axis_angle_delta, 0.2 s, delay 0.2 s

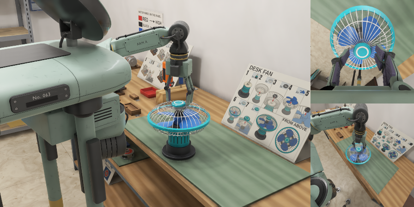R 588 58 234, 0 0 -100, 44 -90 0, 70. Base. Camera -253 -829 704, 59 72 -37, 77 -64 -2

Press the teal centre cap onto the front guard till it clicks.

position: -0.4 -3.3 5.2; rotation: 0.80 0.49 -0.35 0.1
base: 0.0 0.0 0.0
